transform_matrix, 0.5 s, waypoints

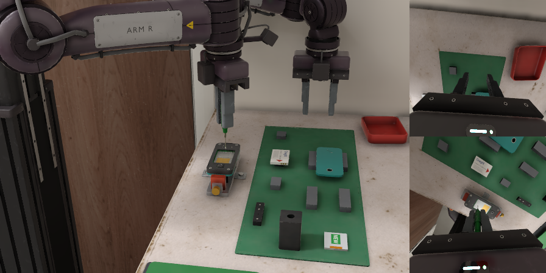R 301 41 108, 0 0 -100, 56 -83 0, 13. L 470 216 65, 0 0 -100, 100 1 0, 42. Base. Camera 464 -847 496, -20 88 -42, 98 21 -4
right matrix: 0.825 0.565 -0.001 0.301 0.565 -0.825 0.003 0.041 0.001 -0.003 -1.000 0.108; gripper: 0.013
left matrix: -0.006 1.000 -0.002 0.470 1.000 0.006 0.000 0.216 0.000 -0.002 -1.000 0.065; gripper: 0.042
base: 0.000 0.000 0.000

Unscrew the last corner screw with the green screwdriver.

right matrix: 0.878 -0.478 -0.003 0.347 -0.478 -0.878 0.001 -0.048 -0.003 0.001 -1.000 0.108; gripper: 0.000
left matrix: -0.004 1.000 -0.001 0.469 1.000 0.004 -0.006 0.215 -0.006 -0.001 -1.000 0.065
